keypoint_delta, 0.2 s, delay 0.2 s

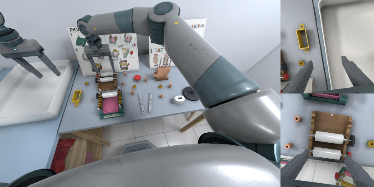R -236 433 496, 0 100 0, -99 0 -16, 98. L -488 351 370, 0 100 1, -99 0 -17, 80. Camera 499, 0 82 57, 100 0 0

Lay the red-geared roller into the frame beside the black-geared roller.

R500516502501499502501499500 L500500500
